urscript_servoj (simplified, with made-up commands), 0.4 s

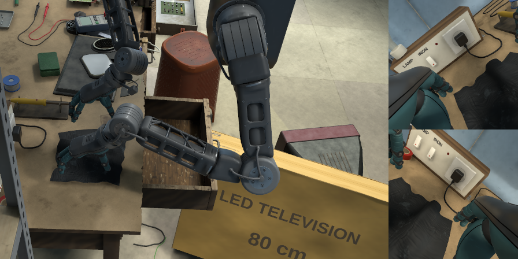R joints 86 -1 -119 103 -139 74 -66, 400 120 792, 0 0 -100, 99 14 0, 96, tips 15 -12 123, 21 106 124, 4 106 125, -13 107 122. L joints -22 30 5 130 22 -70 13, 406 312 793, 1 0 -100, -100 5 -1, 96, tips 15 12 123, 21 -106 124, 4 -106 125, -13 -107 122. Torso joints 316. Base. Camera 301 1223 1870, -13 -70 -70, -99 6 13
right: servoj([1.5057, -0.0225, -2.0779, 1.7893, -2.4327, 1.2890, -1.1506])
right: rq_move(0)
right: set_thumb([0.015, -0.012, 0.123])
right: set_index([0.021, 0.106, 0.124])
right: set_middle([0.004, 0.106, 0.125])
right: set_ring([-0.013, 0.107, 0.122])
left: servoj([-0.3754, 0.5156, 0.0854, 2.2736, 0.3845, -1.2140, 0.2279])
left: rq_move(0)
left: set_thumb([0.015, 0.012, 0.123])
left: set_index([0.021, -0.106, 0.124])
left: set_middle([0.004, -0.106, 0.125])
left: set_ring([-0.013, -0.107, 0.122])
set_torso([0.316])
set_base([0.000, 0.000, 0.0000])

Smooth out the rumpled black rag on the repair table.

right: servoj([1.4637, -0.0264, -2.0806, 1.7682, -2.4728, 1.2998, -1.1527])
left: servoj([-0.3832, 0.5034, 0.0671, 2.2551, 0.3636, -1.1861, 0.2266])
